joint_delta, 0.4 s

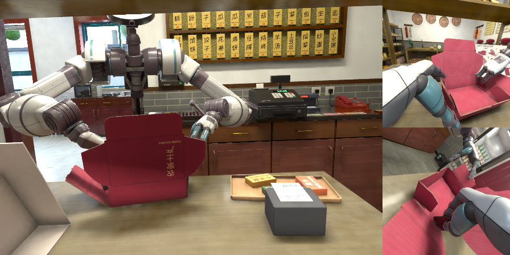R joints 79 41 -65 90 90 -56 -68, 775 -101 59, 36 5 -93, -13 99 1, 0, tips 16 47 152, 29 65 155, 5 64 152. L joints 38 52 -28 118 46 -38 51, 681 160 115, 20 -62 -75, -96 1 -27, 119, tips 22 14 152, 30 -130 153, 5 -129 155. Torso joints 498. Base. Camera 1620 1 386, -96 18 -19, 19 98 -4

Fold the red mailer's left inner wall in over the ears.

R496499498498500501497501t506524491i500485494m502492495 L474434515550306402565499t500500500i496506501m506491498 B500500500
